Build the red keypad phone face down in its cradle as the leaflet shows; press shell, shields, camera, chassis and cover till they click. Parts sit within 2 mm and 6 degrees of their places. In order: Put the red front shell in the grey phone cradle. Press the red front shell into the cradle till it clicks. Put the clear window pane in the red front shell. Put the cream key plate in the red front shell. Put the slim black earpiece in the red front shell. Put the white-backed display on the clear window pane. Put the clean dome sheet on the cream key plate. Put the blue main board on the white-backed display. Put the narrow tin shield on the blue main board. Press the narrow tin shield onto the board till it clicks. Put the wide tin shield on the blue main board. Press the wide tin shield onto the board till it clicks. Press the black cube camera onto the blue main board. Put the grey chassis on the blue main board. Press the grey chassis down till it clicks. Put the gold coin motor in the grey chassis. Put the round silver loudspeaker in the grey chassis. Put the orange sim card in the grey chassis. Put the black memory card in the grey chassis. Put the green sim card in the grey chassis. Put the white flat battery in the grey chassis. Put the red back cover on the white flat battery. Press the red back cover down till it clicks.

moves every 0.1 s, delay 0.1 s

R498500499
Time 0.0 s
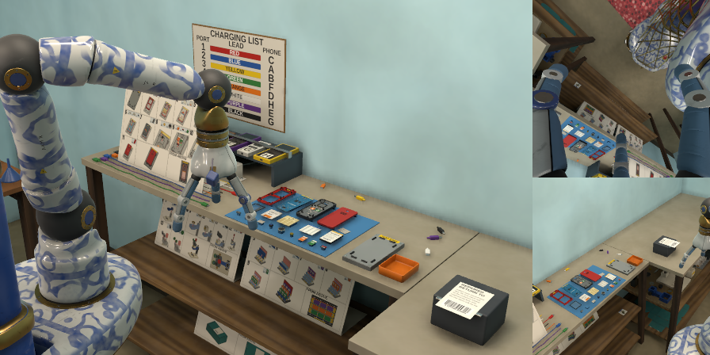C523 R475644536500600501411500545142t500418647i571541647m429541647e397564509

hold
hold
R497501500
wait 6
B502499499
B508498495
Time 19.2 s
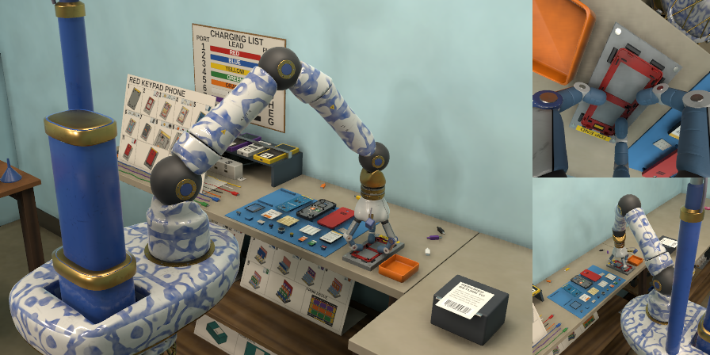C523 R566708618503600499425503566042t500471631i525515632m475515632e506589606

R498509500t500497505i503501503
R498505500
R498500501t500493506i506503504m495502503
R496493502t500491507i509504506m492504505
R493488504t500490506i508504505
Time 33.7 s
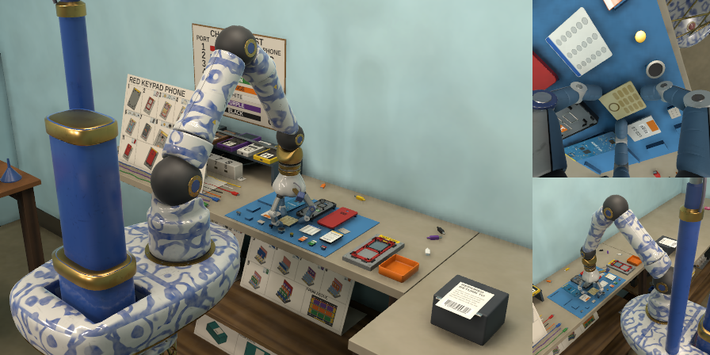C523 R514709658499600502402499522054t500465637i530518636m469518636e481580620

Rt500505496
Rt500502498i496498498m504498498
Rt500498502i499500500m501499499
Rt500499503i498499500m503498499
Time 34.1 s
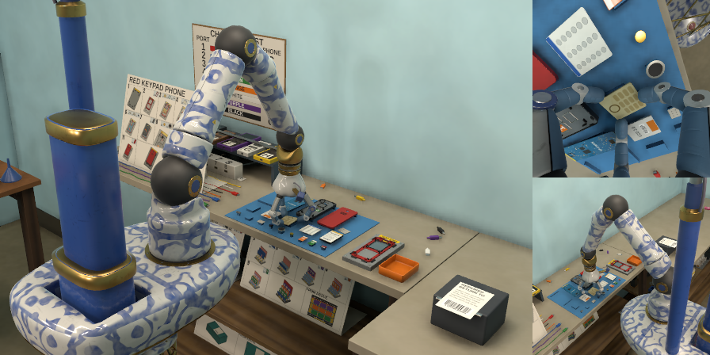C523 R514709658499600502402499522048t500467634i527516633m472516634e481580620

Rt500500502
hold
hold
R500496499
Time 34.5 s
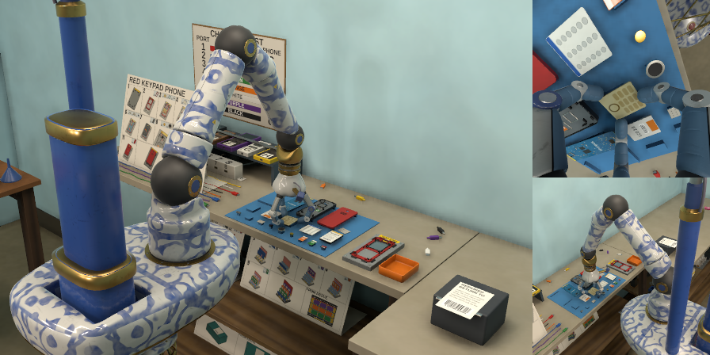C523 R514709658499600501402499522048t500467636i527515633m472516634e481580620

R501490498
R505486494m502499499
R512485487
R526489475
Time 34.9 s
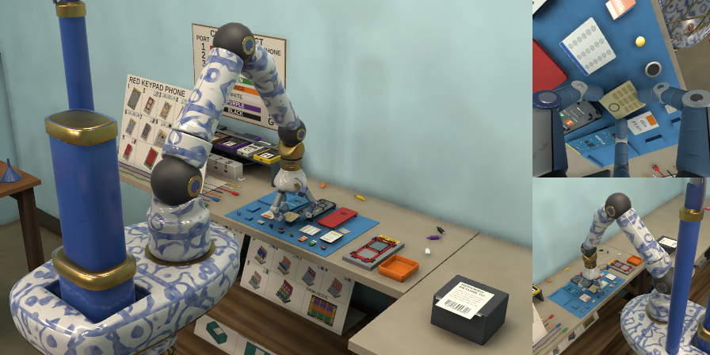C523 R517703656499600502402499522048t500466636i527515634m473516634e480577616

R537495463500499500500e519502488
R543498457
R545500455
R546501454
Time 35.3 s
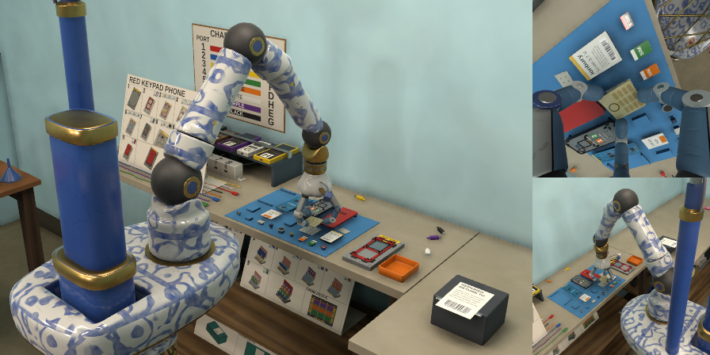C523 R536702638499600502402499521048t500466636i527515634m473516633e489578608

R546501455
R546500455
R543501457499499499500e526516487
R535503465e522516492
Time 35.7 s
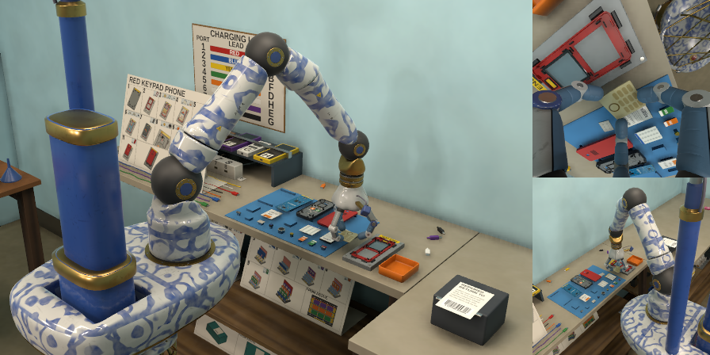C523 R557702619499600501402499520048t500466636i527515634m473516633e501582600

R525504474e519514494
R513505486t500502499e513510498
R504504495m501498500e507508502
Re504506504
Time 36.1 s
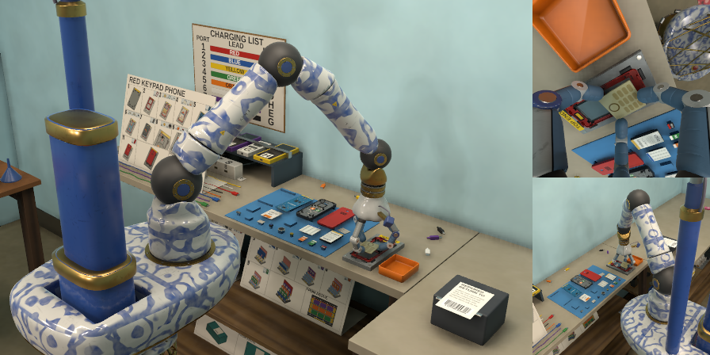C523 R564704612500600501402499520048t500467636i527515634m473516634e506585597

hold
hold
hold
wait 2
R498500500
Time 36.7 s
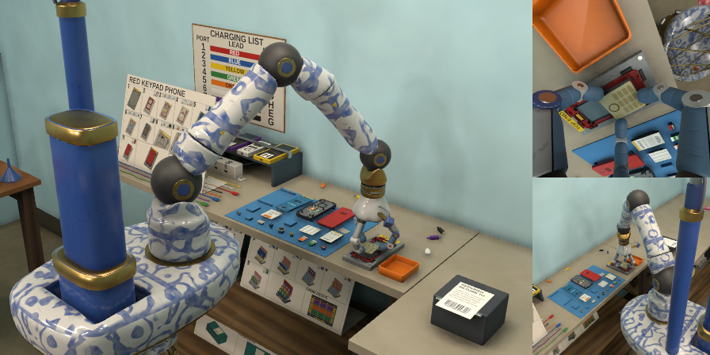C523 R564704612500600501402500520048t500467636i526515634m472516634e506585597

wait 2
R499500499
hold
R499500499501500501500
R499502499501501504500t500501500
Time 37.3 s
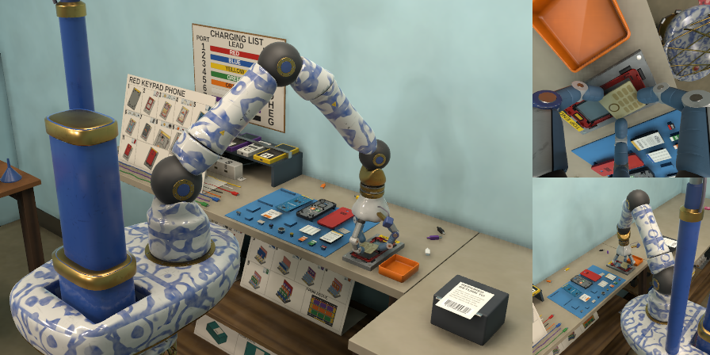C523 R564704613499600501402499520048t500467636i526515634m472516634e506585597

R500505498501503507500i500501500m501499499
R500505498501503506500t500500499
R499503499500502504500
R499501499500501502500t500501499i499499498m503498498
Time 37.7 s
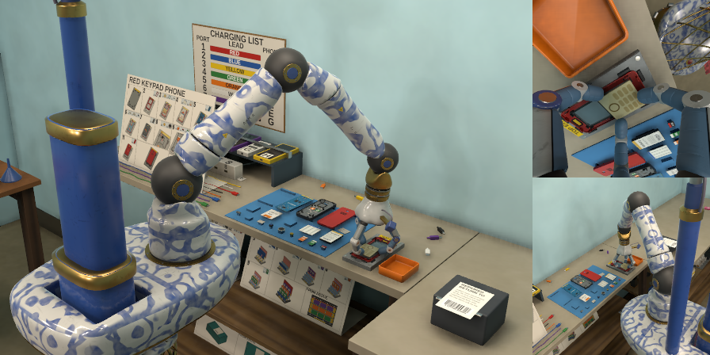C523 R564706612491600502403491523048t500466635i526516634m472516634e509588596

Rt500502498
hold
hold
R500500500499500502500
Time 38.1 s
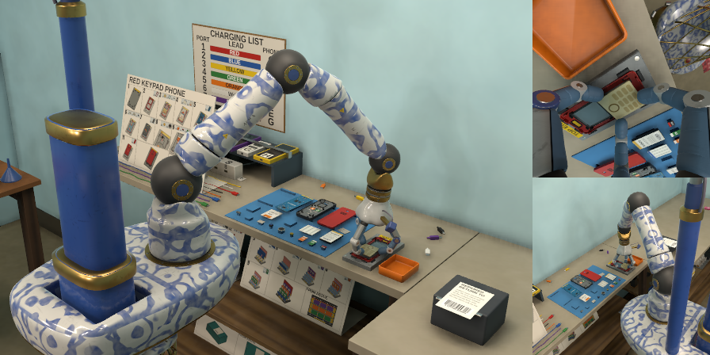C523 R564706612491600502403490524048t500467634i526515632m473516633e510589596

R500500500498500504500
hold
hold
hold
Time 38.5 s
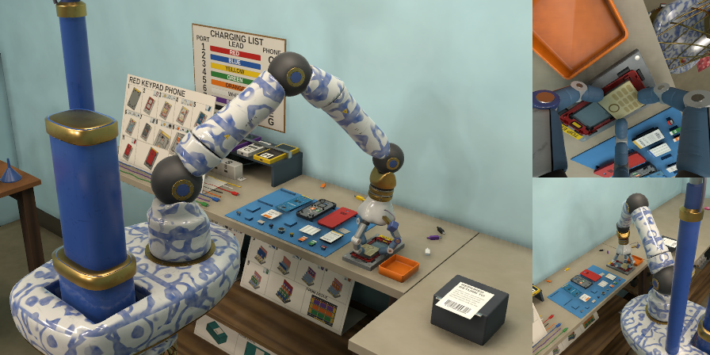C523 R564706612487599500404487524048t500467634i526515632m473516633e511590597

R499500499501501501500
R498500499501501502500
hold
hold
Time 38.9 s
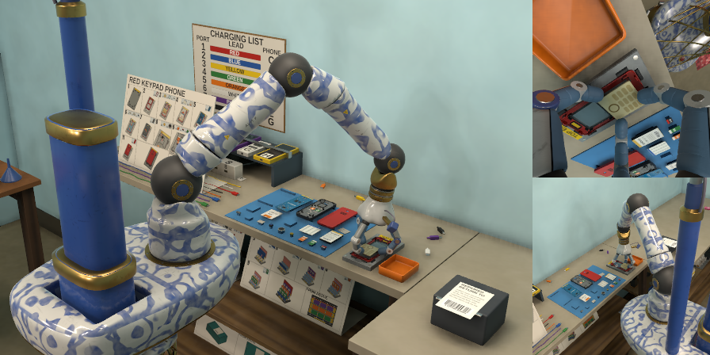C523 R563706612485599501404486525048t500467634i526515632m473516633e511591597

hold
R499499500t500501500i499500500m501499499
R499497500t500499500i499500500m501500500
Ri501501500m499501501
Rt500499502i502501501m498501503
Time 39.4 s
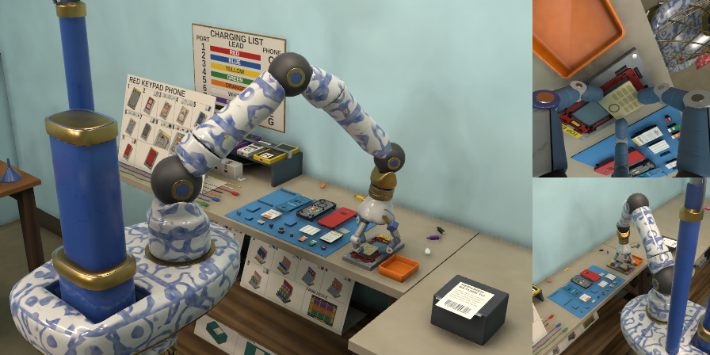C523 R563705613485599501404486525048t500466634i526516632m473516633e511590597

R500499499t500498503i503501502m498501503
R500498499t500500501i503502504
R499497499m499500501
R499497499
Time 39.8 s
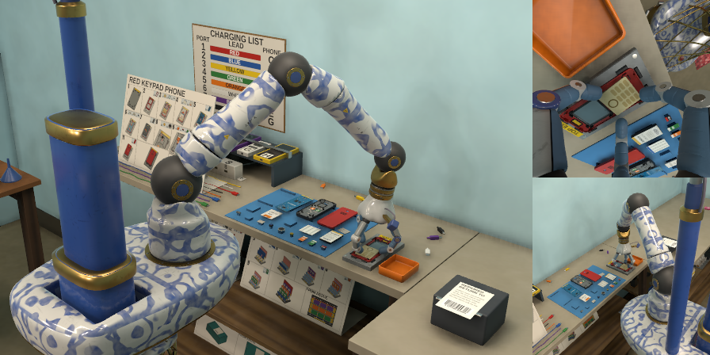C523 R564704613485599501404486525053t500466636i530518636m470517636e511590596

R499498499
hold
Rt500499501
hold
R499500499500501500500t500502499i498498497m502499497
R499500499499503500500t500503498i497498499m502499499
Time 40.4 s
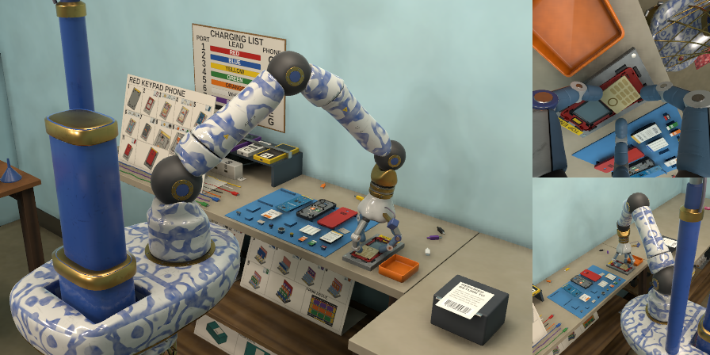C523 R564704612485599501404485525054t500465636i530518636m470517636e510590596

R499500499498508499500t500509496i490494496m510494496
R500500499496519498500t500502498i500499500m500500499
R500500499494530497500t500504499i493496496m507496496
R500500499493538496500t500497500i503502499m497502499e494503521
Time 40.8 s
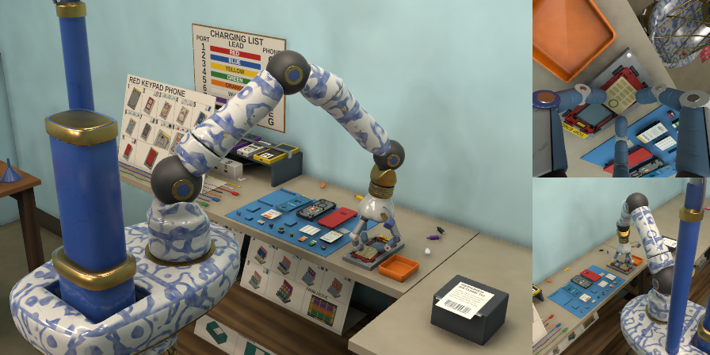C523 R564704612487599500412489545042t500471633i525514634m475514633e509589600

R500499498493541495500
R500500499494539495500
R500501499495534495500i502501500
R500501499496523496500
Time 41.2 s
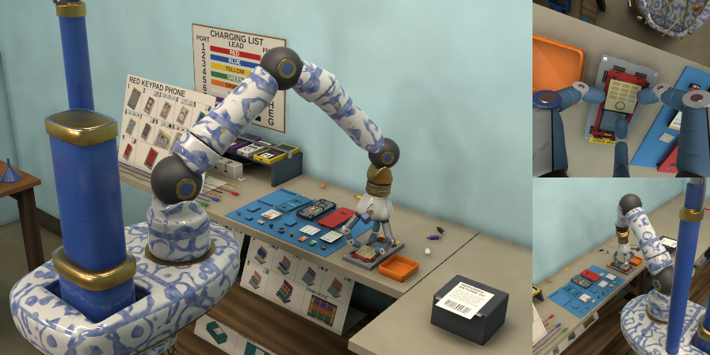C523 R564704612493600497452499588046t500469633i526516633m473515632e505589607

R500501499498512498500
R499501499499505499500
hold
R499500499500500500500
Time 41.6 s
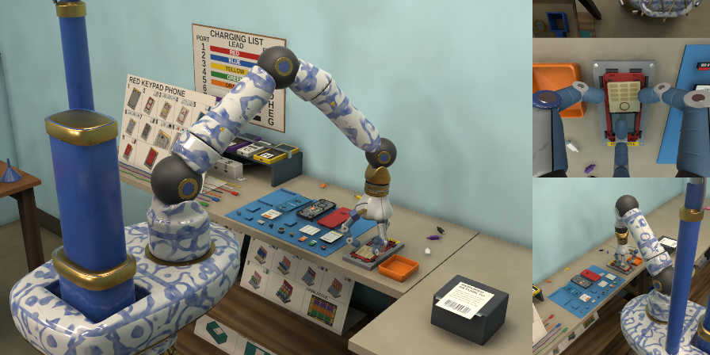C523 R564704612495600495468503595046t500469633i527516633m473516632e504589608

hold
hold
hold
R499503499
R499506499
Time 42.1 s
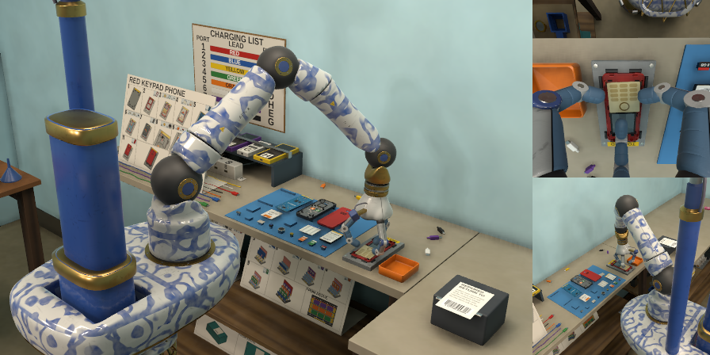C523 R564704612495600495468503595046t500469633i527516633m473516632e505590608

R499506499
R499504499
hold
R499500499
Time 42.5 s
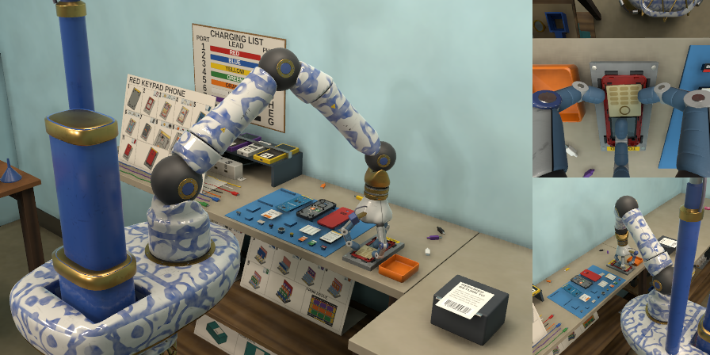C523 R564706612494600495468503595046t500469633i527516633m473516632e506591609

R498500498
R497500497
hold
R498500498
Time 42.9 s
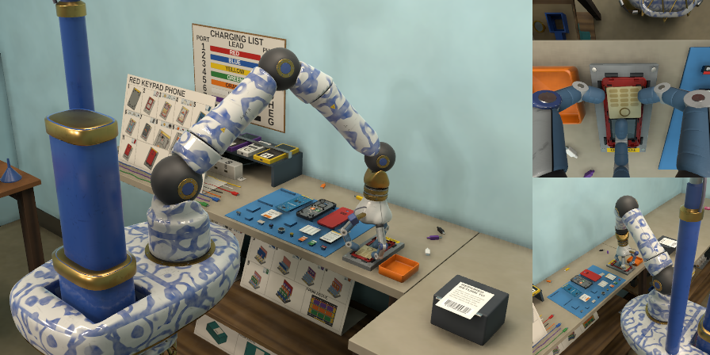C523 R564706611495600495468503595046t500469633i527516633m473516632e505590608

hold
R499500499
R500500500
R500499500
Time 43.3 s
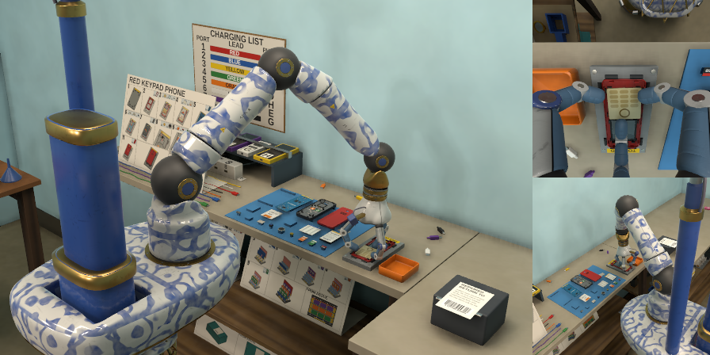C523 R564706611495600495468503595047t500469633i527516633m473516633e505590608

R500496500
R500491500
R499487499
R499485499e496499504
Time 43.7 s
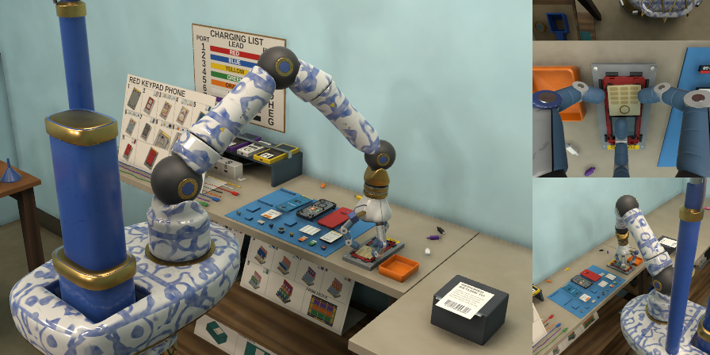C523 R564704611495600495468503595047t500469633i527516633m473516633e504588608

R500486499
R500490499
R499495499
hold
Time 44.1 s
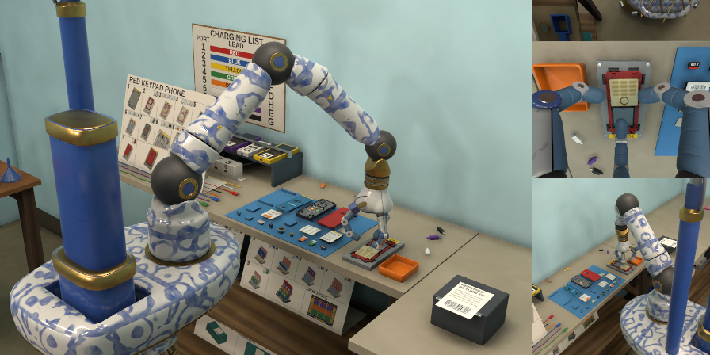C523 R564699611495600495468503595047t500469633i527516633m473516633e502587608

hold
hold
R500500500500504499500
R499500501500510497500
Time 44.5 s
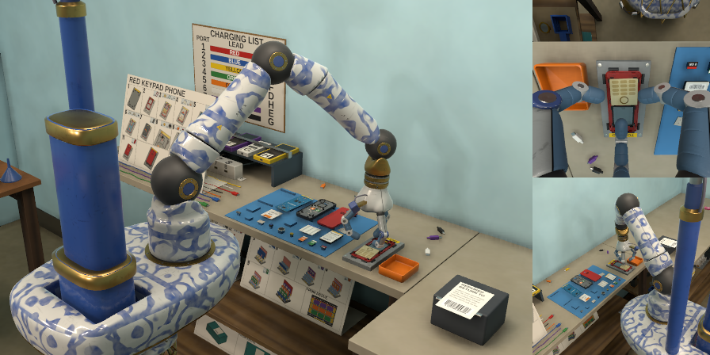C523 R564698611495600495470503595047t500469633i527516633m473516633e502587608

R498503502500520494500
R498505503500529491500
R499509503500529491500
R499512502501523493500
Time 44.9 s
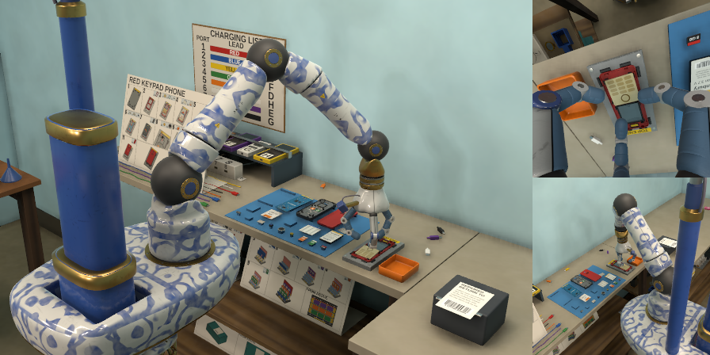C523 R564701613504600495507504600047t500469633i527516633m473516633e498586612

R499511501501513496500
R499508500500505498500
hold
R499502499
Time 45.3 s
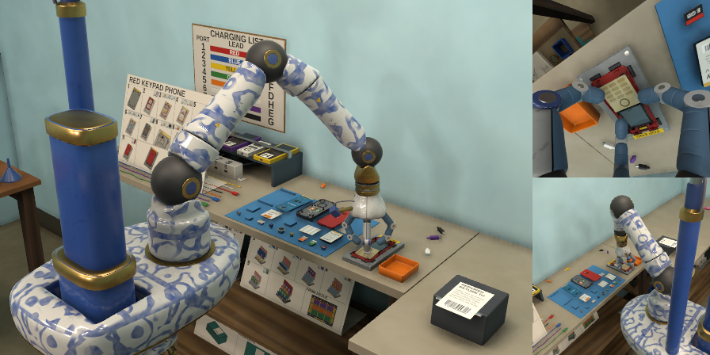C523 R564705613507600495520503598047t500469633i527516633m473516633e498587614

hold
R499500499
hold
R499503499
R499506499
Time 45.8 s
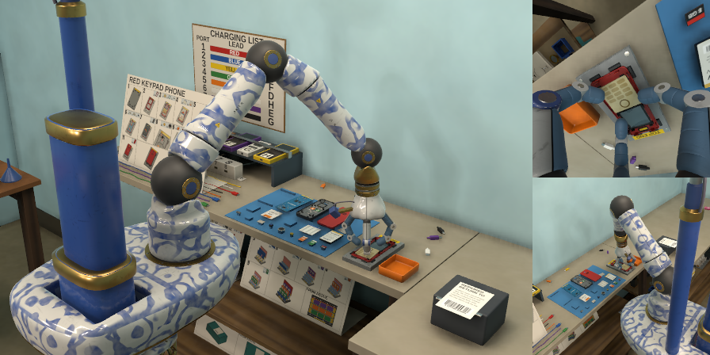C523 R564705613507600495520503598047t500469633i527516633m473516633e499588614

R499506499
R499504499
R500502499
hold
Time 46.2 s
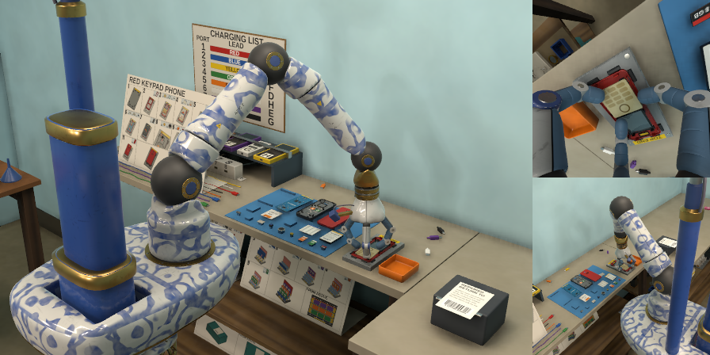C523 R564707613507600495520504598047t500469633i527516632m473516633e500589614

R501500498
R501500497
R501500498
hold
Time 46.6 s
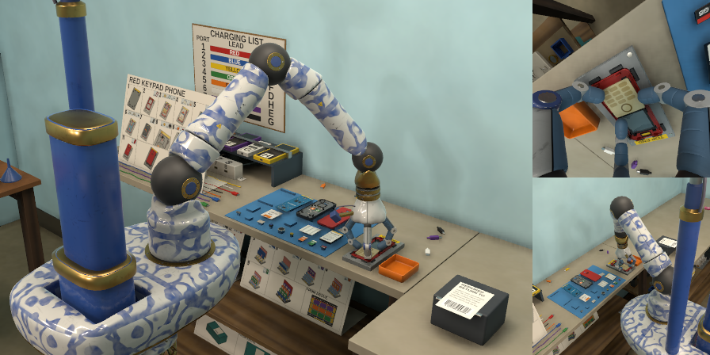C523 R565707613507600495520503598047t500469633i527516632m473516633e500589614

R500500498
hold
R499500500
R498499501
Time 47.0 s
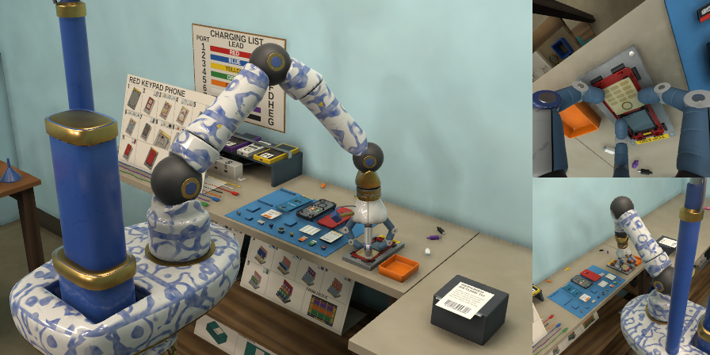C523 R565707612507600495520503598047t500469633i527516632m473516633e500589614

R498495500
R499491499
R499488499
R499486499
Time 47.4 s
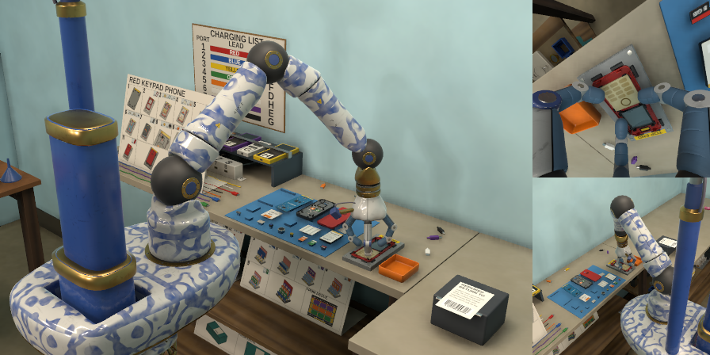C523 R565704613507600495520503598047t500469633i527516632m473516633e498587613

R499486499e496499504
R499489500e497501504
R499495500e501503503
Re503504503
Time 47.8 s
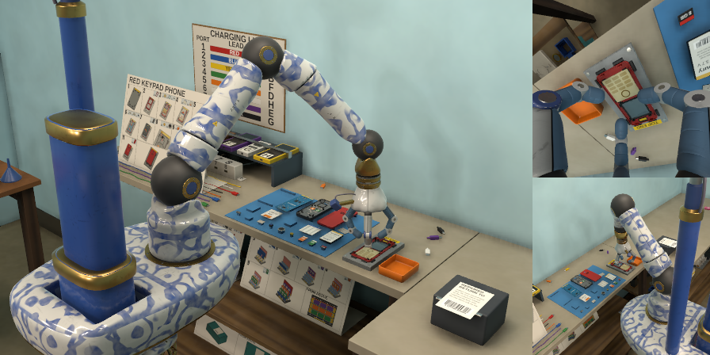C523 R564699613507600495520503598047t500469633i527516632m473516633e496585613

hold
hold
R495500502501502500500t500502500i498499500m502499500
R489500506501505500500t500507500i493496500m507496500
R477499514501512500500t500511500i490494500m510494500
